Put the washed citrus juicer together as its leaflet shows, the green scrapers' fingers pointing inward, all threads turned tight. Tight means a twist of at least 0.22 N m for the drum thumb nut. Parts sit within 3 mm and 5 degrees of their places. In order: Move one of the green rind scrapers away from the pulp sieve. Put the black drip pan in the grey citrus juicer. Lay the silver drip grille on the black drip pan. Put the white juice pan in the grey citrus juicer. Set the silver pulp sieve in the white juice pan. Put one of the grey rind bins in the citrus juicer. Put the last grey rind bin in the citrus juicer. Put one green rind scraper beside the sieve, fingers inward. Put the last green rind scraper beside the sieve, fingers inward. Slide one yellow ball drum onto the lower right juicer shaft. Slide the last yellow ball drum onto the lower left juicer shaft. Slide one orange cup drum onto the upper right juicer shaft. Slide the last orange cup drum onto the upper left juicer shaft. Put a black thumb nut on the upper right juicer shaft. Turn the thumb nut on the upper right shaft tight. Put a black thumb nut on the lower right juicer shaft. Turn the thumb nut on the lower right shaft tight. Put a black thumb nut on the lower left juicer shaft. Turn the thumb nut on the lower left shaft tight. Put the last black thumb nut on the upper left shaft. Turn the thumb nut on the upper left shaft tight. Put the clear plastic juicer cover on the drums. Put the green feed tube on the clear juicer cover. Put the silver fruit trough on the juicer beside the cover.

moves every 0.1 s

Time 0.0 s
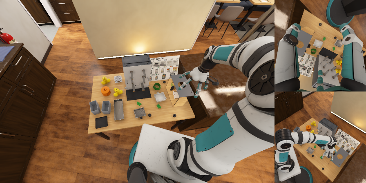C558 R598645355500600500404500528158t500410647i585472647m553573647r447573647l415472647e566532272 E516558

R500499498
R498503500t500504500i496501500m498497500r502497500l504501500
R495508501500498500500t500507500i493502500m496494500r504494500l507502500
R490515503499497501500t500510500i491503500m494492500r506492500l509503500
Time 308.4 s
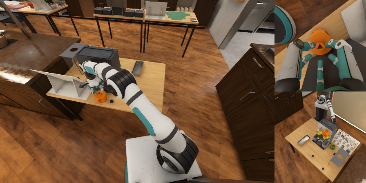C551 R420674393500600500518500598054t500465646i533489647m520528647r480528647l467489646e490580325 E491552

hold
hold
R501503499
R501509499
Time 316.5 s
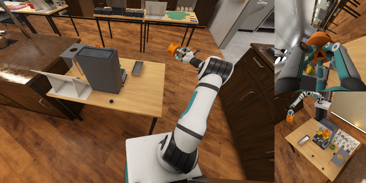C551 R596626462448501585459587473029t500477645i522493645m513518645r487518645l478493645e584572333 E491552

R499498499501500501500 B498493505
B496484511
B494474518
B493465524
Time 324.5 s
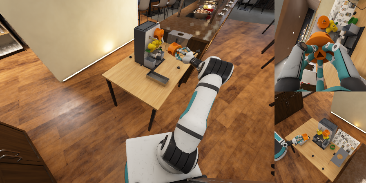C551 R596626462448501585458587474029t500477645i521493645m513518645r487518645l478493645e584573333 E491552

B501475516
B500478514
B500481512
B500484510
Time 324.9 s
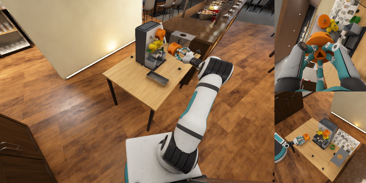C551 R596626462448501585458587474029t500477645i521493645m513518645r487518645l478493645e584573333 E491552

B500488508
B500491506
B501494504
hold
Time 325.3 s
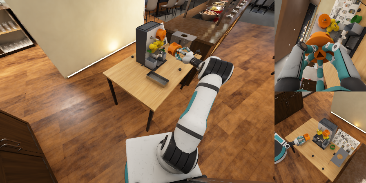C551 R596626462448501585458587474029t500477645i521493645m513518645r487518645l478493645e584573334 E491552

R499498499 B500494505
B501482513
B503468521
B505457529
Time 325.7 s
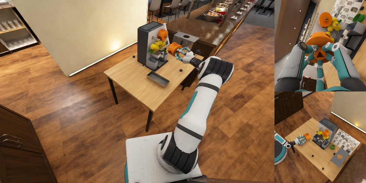C551 R597625462448501585459587474029t500477645i521493645m513518645r487518645l478493645e587572335 E491552

B506449535
B507443539
B508441541
B508442541
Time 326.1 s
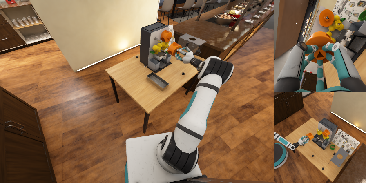C551 R596626462448501585458587474029t500477645i521493645m513518645r487518645l478493645e584573334 E491552

B507446538
Rt500523486m483477482r518478483l531504480 B505453533
B504463526
B503476517
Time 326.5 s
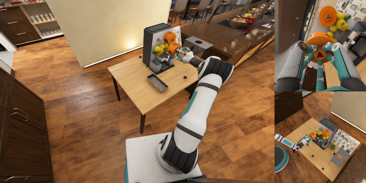C551 R596626462448501585458587474029t500477645i521493645m513518645r487518645l478492645e583573333 E491552

B501489508
hold
hold
hold
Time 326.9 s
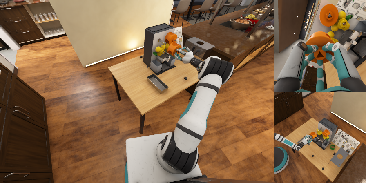C551 R596625462448501585459587474029t500477645i521493645m513518645r487518645l478492645e584572333 E491552

hold
hold
hold
hold
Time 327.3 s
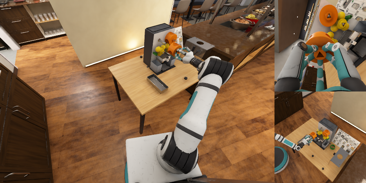C551 R596626462448501585458587474029t500477645i521493645m513518645r487518645l478492645e584573333 E491552

R496498503
R493498508
R490497513501499500500
R488497516
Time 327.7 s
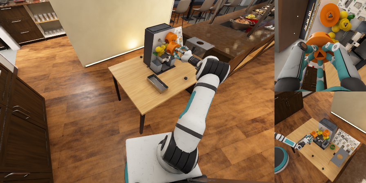C551 R594625466447501585459587474029t500477645i521493645m513518645r487518645l478492645e584575335 E491552

R486498518
R486497518
R489497514
R492498509
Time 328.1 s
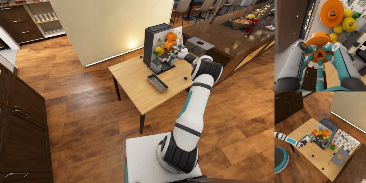C551 R588625474447501585459587473029t500477645i521493645m513518645r487518645l478492645e581579339 E491552

R496498504
hold
hold
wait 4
R498498501500499501500
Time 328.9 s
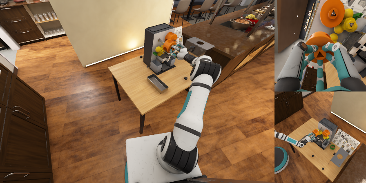C551 R588625475447501585459587474029t500477645i521493645m513518645r487518645l478492645e581579340 E491552

R496498503
R495499505
R494498506501500500500
R493498507
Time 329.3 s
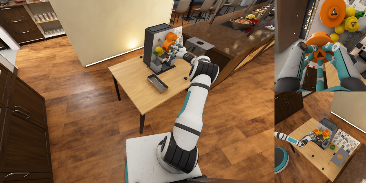C551 R586625477446500584458587473029t500477645i521493645m513518645r487518645l478492645e580582341 E491552

R493498508501500501500
R494499507
R495498507
R494498508
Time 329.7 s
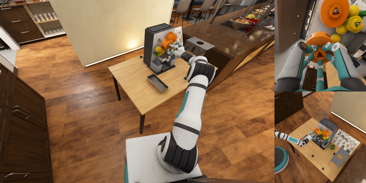C551 R583625482446500584458587473029t500477645i521493645m513518645r487518645l478492645e579585343 E491552

R492498510
R490498512
R489498514
R488498516
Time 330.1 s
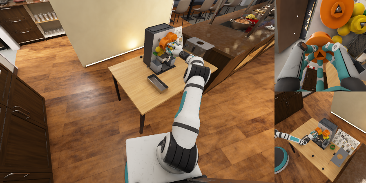C551 R579625488446500584458587473029t500477645i521493645m513518645r487518645l478492645e577590346 E491552

R487498517
R488498516
R489498514
R490498512
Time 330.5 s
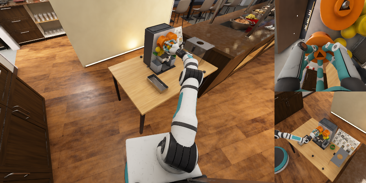C551 R574625495446500584458587473029t500477645i521493645m513518645r487518645l478492645e575598350 E491552

R492498509
R494498505
R496498502i467505477m483477483l531505480
hold
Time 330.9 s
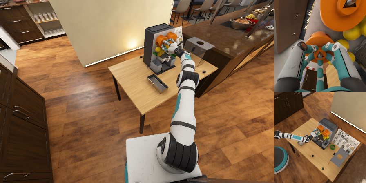C551 R572625499446500584458587473029t500477645i521493645m513518645r487518645l478493645e574603351 E491552

hold
Rt500518490i474506484m487482488r514483488l524504486
Rt500506497i490501496m495494497r505494497l509501496
Rt500499500i500500501m500500501r500500501l500500501
R498498500i501500500m500501500r500501500l499500500
hold
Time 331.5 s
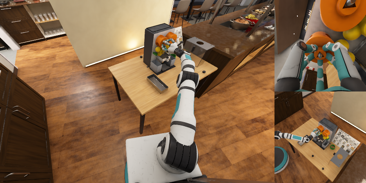C551 R572625499446499584458587474033t500475645i523493646m514519646r486520646l476493646e574604352 E491552

Rt500500499i500499499m501500499r500500499l500499499
Rt500497500i502498500m502502500r498502500l498498500
Rt500492500i508496500m505507500r495507500l493497500
Rt500490501i511496501m507510501r493510501l490496501
Rt500490501i512496501m508511501r492510501l489496501
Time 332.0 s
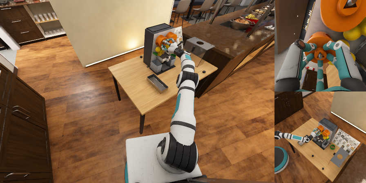C551 R572625499446499584458587474044t500469645i528491645m517524645r483524645l472491645e574604352 E491552

Rt500492502i511497502m507509502r493509502l490496502
Rt500494501i508497501m505507502r495507502l492497501
Rt500499501i502499501m502503501r498503501l498499501
Rt500507498i491503498m495493498r505493498l509503498
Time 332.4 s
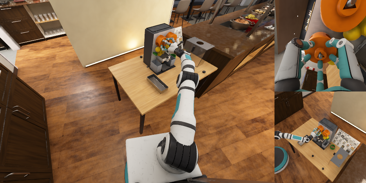C551 R572625499446499584458587474059t500462647i537488646m522530646r478530646l464488646e574604352 E491552

Rt500516494i479507492m488484493r512484493l521507492
Rt500522490i470510485m482475486r518475486l530510485
Rt500516494i478507490m486482490r513482490l522507490
Rt500488506i512497506m507510506r492511506l487496506
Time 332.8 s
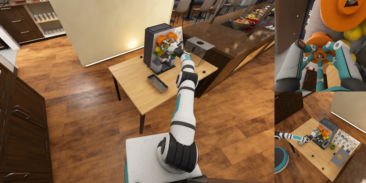C551 R572625499446499584458587474030t500476641i523492641m514518641r487518641l478492641e574604351 E491552

Rt500485507i514496507m509513507r491514507l484496507
Rt500484506i516496506m510514506r490515507l483495506
Rt500488503i513496503m508511503
R497500500m505508502
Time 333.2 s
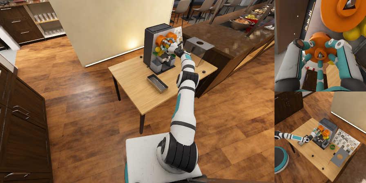C551 R573625499446499584458587474058t500461648i535489648m522530647r479529647l464489648e574604352 E491552

R498500498t500497500r496505501
R500500494t500504499i503499501m502503501
R505500488t500506498i499500500m501501500r498503500l502501499
R511499483t500506498i494502498m498497499r502498499l505501498
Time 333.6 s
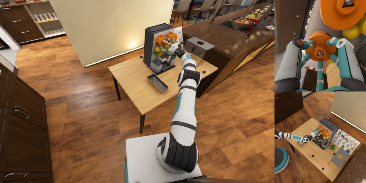C551 R574626496446499584458587474065t500462648i540487648m524534648r476533648l461488648e575599350 E491552

R514498479i493502498m497495498r503495498
R513498478m497495499
R510498481l502501500
R507499486r501499500
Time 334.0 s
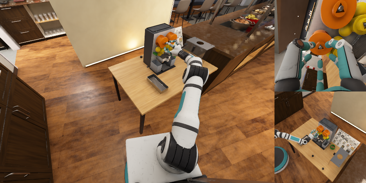C551 R579625488446499584457587474056t500465646i534489647m521529647r479529646l466489646e577590346 E491552

R504499492m499499500
hold
hold
hold
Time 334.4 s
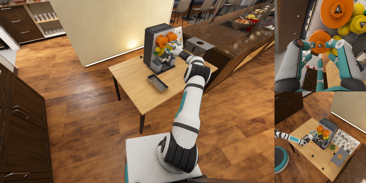C551 R580625486446499584458587474054t500465646i534489647m521528647r479529647l467489647e578588345 E491552

B500503498
B500511493
B500522485
R496498498500500499500 B500534478
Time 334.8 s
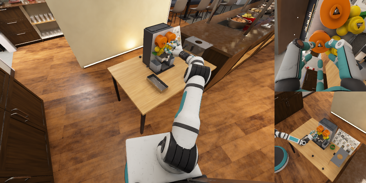C551 R580626486446499584457587474054t500465646i534489647m521528647r479529647l467489647e577588345 E491552

R497498498 B501544472
B502552466
B502558461
B502561459
